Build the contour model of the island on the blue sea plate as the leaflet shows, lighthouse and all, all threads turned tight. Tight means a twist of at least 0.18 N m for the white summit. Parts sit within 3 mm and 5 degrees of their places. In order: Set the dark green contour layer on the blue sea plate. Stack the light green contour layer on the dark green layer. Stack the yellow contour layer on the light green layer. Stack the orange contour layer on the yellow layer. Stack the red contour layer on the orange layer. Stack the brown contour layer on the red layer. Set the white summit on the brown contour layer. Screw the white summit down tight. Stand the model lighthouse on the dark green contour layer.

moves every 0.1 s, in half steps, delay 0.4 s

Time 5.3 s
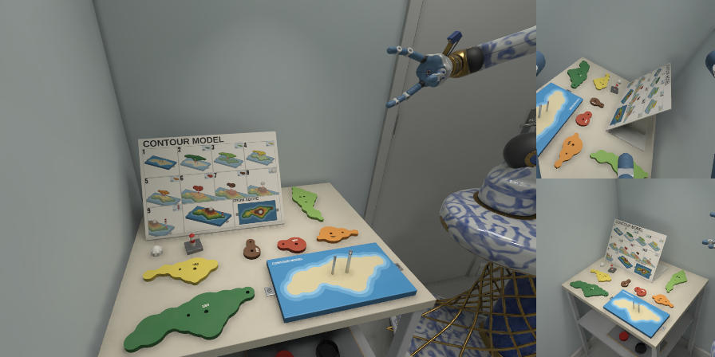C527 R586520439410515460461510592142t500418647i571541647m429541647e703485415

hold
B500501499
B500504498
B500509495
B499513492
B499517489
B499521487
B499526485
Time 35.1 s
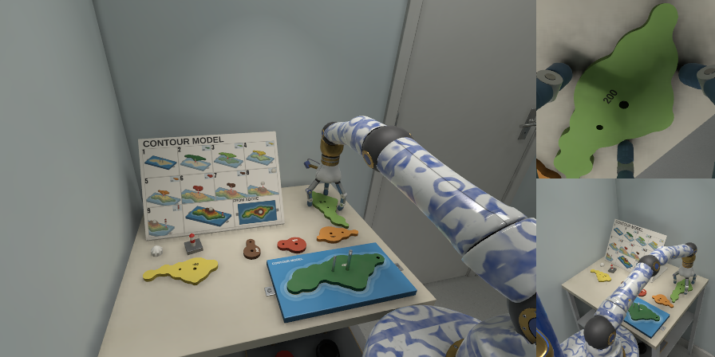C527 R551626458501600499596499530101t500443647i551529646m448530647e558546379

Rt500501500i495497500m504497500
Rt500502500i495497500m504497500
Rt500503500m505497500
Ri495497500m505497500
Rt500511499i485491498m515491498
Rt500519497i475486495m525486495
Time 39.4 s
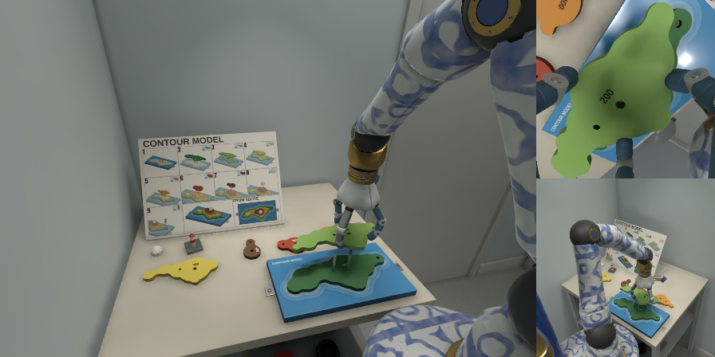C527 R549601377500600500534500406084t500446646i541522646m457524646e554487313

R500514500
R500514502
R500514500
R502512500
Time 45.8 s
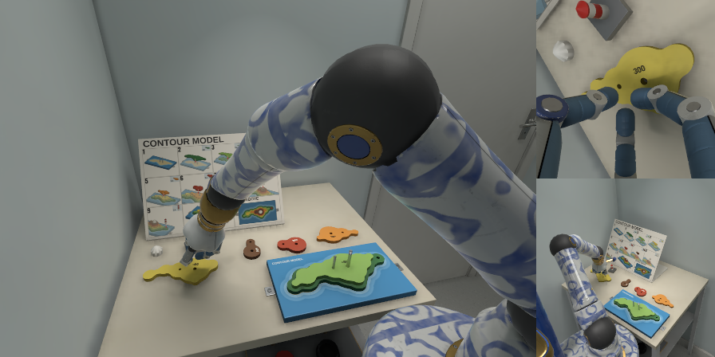C527 R452614375457587526554547430007t500486644i509506643m492504644e519511307

R500502502500500498500
R492510506506502494500
R484520507515504489500
R478528507517504485500
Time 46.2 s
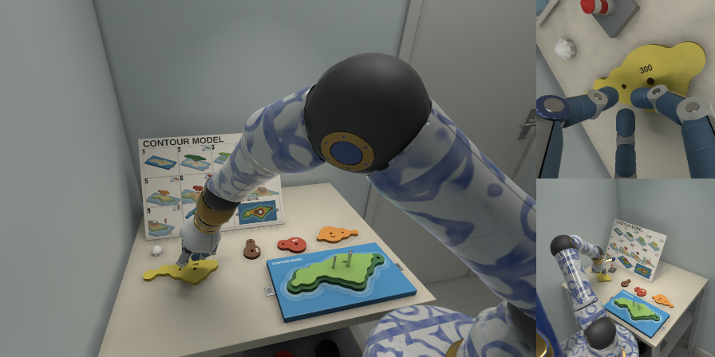C527 R451615375457587525554547431015t500484646i513507646m487507646e519511307

R480532507517504487500
R488532503510504493500
R496526500
R500516500
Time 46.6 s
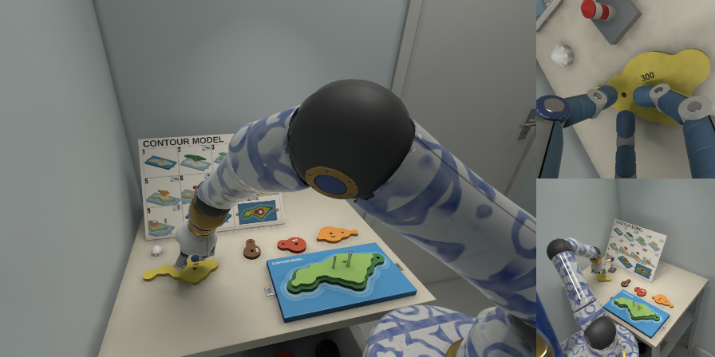C527 R449618377464587533557548433017t500483647i514508646m486508646e513519302

R500508498i501501501m499501501
R497506486
R496506474i501503502m498503502
R496504470i501505502m497504502
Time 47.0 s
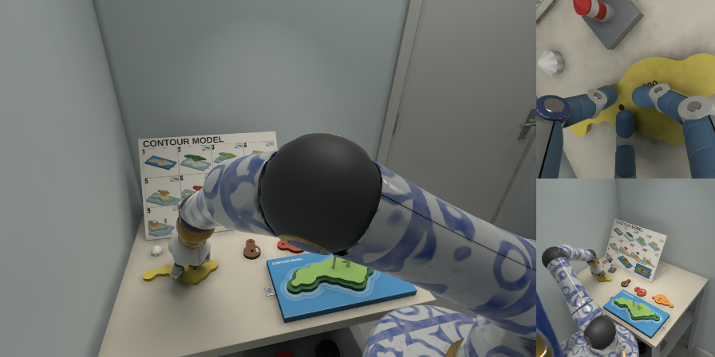C527 R447623378468587538557550434016t500483647i514507646m486507646e509525299

R497504476i501506502m497505502
R497504484i501507502m496506502
hold
Ri501508502m496506503
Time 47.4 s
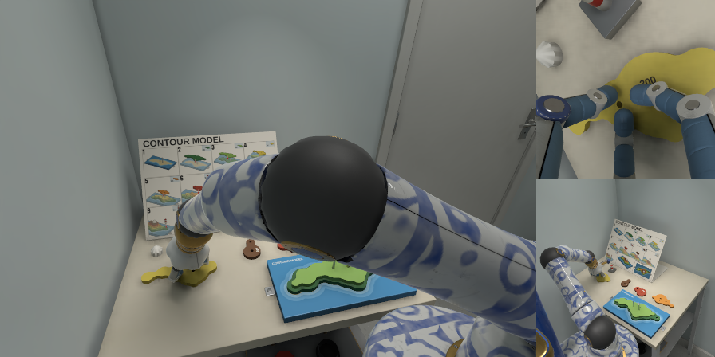C527 R447623374468587538557550435015t500483647i514505646m487505645e509525296

Ri501508502m496506503
R500502498i501509502m495507503
R500486498
R502470498500496498500t500498500i504510502m492508503
